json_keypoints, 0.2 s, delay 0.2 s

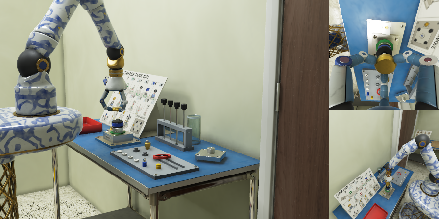R 436 151 126, 1 1 -100, 91 -41 0, 40, tips 0 -26 132, 27 15 133, -24 14 132. Base. Camera -327 -1491 472, 51 84 -19, 85 -52 0
{"arm": {"points": [435.2, 149.8, 245.5, 408.3, 163.0, 125.4, 463.6, 138.4, 125.6], "thumb": [0.0, -26.1, 132.2], "index": [26.8, 14.9, 132.6], "middle": [-24.1, 14.2, 131.9]}, "base": [0.0, 0.0, 0.000]}

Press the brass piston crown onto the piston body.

{"arm": {"points": [432.6, 149.9, 213.1, 412.8, 160.0, 93.0, 454.5, 141.3, 93.3], "thumb": [0.0, -16.1, 127.4], "index": [11.9, 6.9, 125.3], "middle": [-9.4, 7.7, 124.8]}, "base": [0.0, 0.1, 0.000]}
